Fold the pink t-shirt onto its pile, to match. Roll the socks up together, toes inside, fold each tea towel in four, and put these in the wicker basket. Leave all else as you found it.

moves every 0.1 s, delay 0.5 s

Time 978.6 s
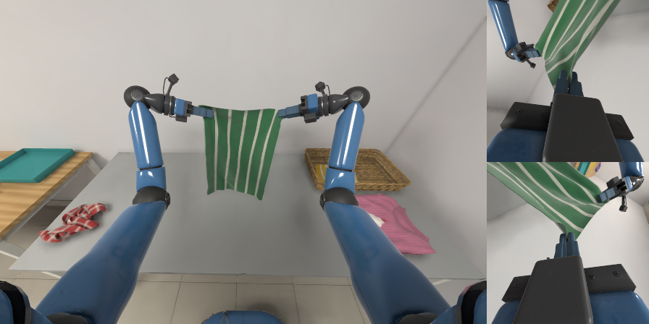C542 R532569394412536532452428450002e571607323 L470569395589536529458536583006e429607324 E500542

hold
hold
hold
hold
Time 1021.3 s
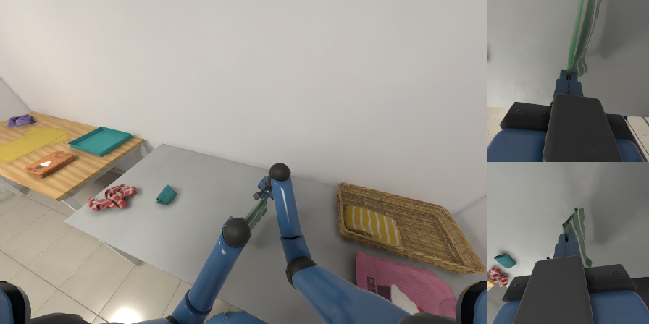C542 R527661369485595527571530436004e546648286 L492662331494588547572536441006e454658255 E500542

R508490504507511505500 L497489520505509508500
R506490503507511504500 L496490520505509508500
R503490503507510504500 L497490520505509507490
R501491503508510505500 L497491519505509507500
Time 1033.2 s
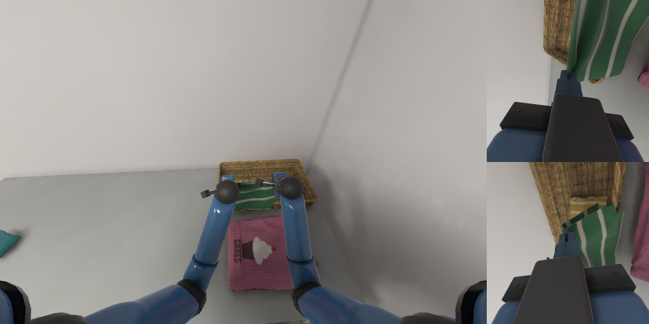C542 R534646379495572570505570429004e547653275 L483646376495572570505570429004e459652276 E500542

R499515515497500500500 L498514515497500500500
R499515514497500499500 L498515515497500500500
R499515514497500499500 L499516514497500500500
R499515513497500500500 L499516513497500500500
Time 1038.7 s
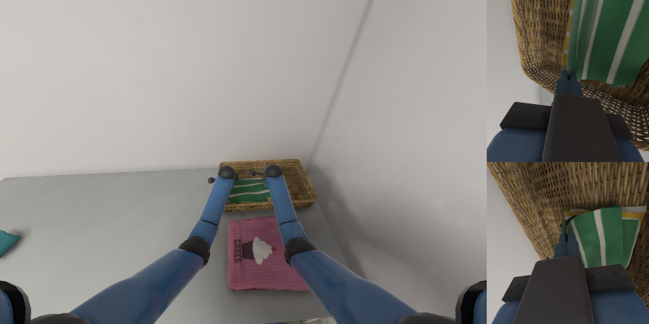C542 R532675408499582557501557418004e544642296 L481675407499582558501558418004e460640297 E500542

R502489481498502499500 L501487484498502500500
R502490480498502500500 L501489483499502500500
R502492479 L502490482499502500500
R501494479499502500500 L502491482499502500500
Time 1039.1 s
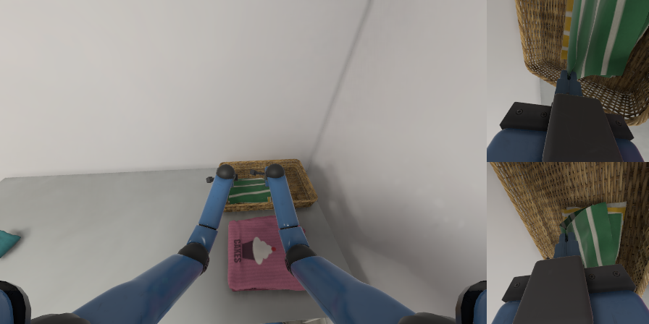C542 R532667400500583556499556417004e544644292 L481667400500583556499556417004e459642294 E500542

R501495481 L501494483
R501496483499501500500 L501495486499501500500
R501498488499501500500 L501497490
R500499493 L500498494
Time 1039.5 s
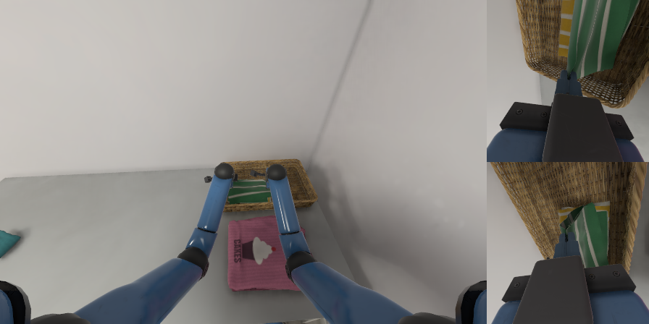C542 R533663391502584554497554416004e544647287 L482662393502584554496555416004e459645290 E500542

R500500497 L500499497
hold
hold
hold
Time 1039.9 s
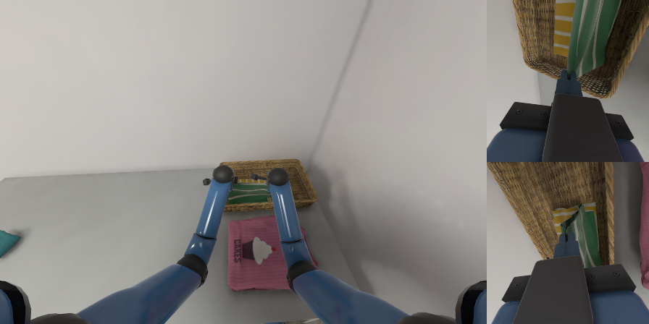C542 R533662384503585553495553416004e545649283 L482660387503584554495554416004e458647287 E500542

hold
hold
hold
hold
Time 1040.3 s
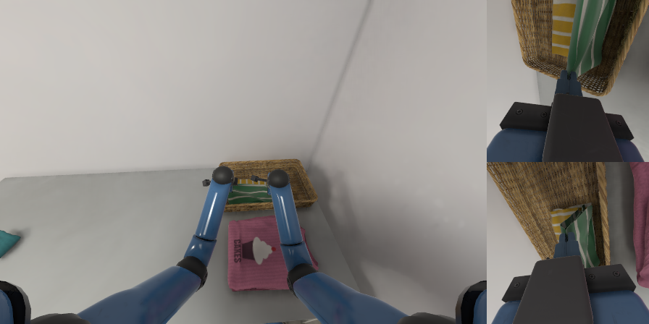C542 R533662383503585553495553415004e545650282 L482660386503584553495554416004e458647287 E500542

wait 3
R500500501 L500500502
R500500504 L499500504
R499500508 L499501506
R499501511500499500500 L499502509
R499503513 L498503512
R499505515500499500500 L498504514499499500500
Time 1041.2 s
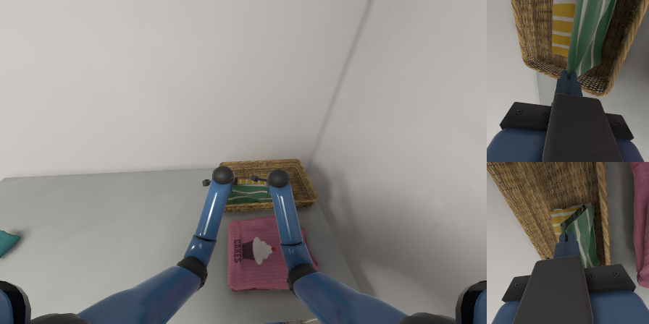C542 R533662383503585553495553415004e545649283 L482660386503584553495553416004e458647287 E500542

R499506515 L499507514
R499508514501500500500 L499508514501500501500
R499510513 L498510513
R499510512501500500500 L499510512501500500500
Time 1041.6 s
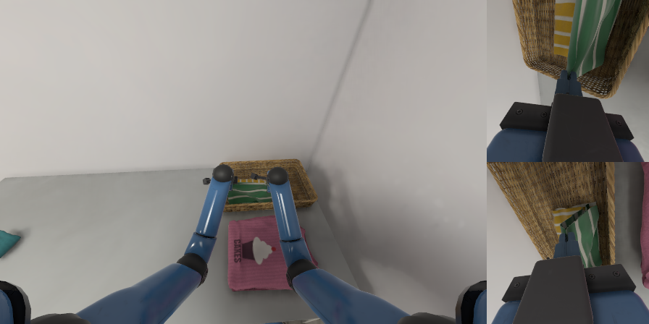C542 R533663388503585553496553415004e544648286 L482661390503585553495553416004e459645290 E500542

R499511511 L499511511
R499511511501500500500 L499512511501500500500
R499511511 L499512511
R499512511501499500500 L499512511501500500500
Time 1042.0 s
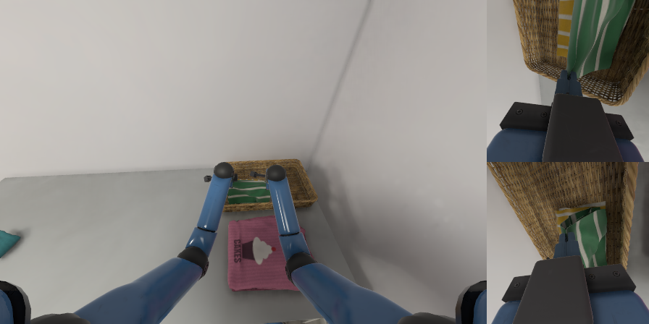C542 R532666394503584553496553416004e544646289 L481665396502585553495553416004e459643293 E500542

R499512511 L499512511
R500512511501500500500 L499512510
R500512511 L499512509501499500500
R499512510501500500500 L499512510
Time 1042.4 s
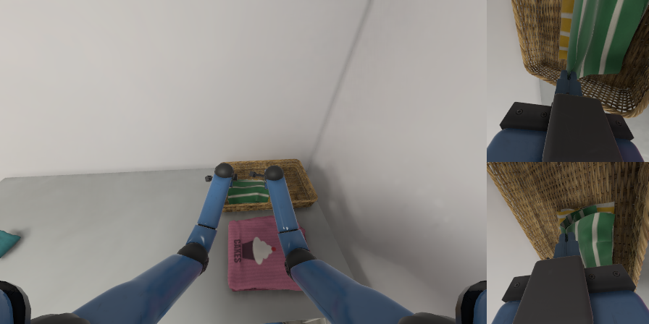C542 R532672400503584554496554416004e544644292 L481671402502584554496554416004e459641295 E500542

R499512510 L499513510
R499512511 L499513510
R500512511501500500500 L499512511501500500500
R500512510 L499512511
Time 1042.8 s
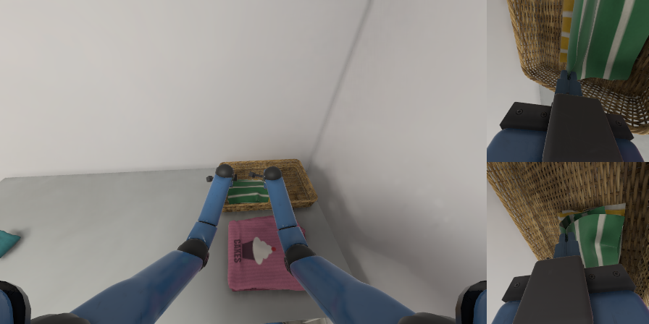C542 R532678405503583555497555417004e543643294 L480676407502583555496555417004e459640298 E500542

R499511511501500500500 L499512511501501500500
R499510511502500500500 L499511511502501500500
R500509509 L499510509
R500507507501500500500 L499508507502500500500
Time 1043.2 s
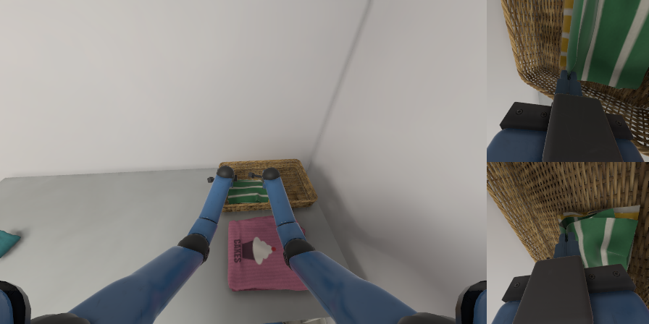C542 R531683409503583556497556417004e543640298 L480681411502583556497556417004e459637301 E500542

R500504505502500500500 L500506506
R500502503 L500504504501500500500
R500501501
L499500500
